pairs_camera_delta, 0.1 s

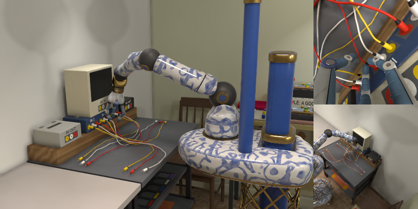R -237 69 1781, -22 91 34, -90 -33 30, 23, tips 0 -34 147, 11 6 147, -11 6 147. Base. Camera 608, -2 -97 -25

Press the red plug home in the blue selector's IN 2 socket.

position x=+4 y=-5 z=-4 grip=-5 thumb thumb_x=+0 thumb_y=+0 thumb_z=-1 index index_x=-4 index_y=-2 index_z=-1 middle middle_x=+5 middle_y=+0 middle_z=-1 | base forward=+0 left=+0 turn_left=+0.0
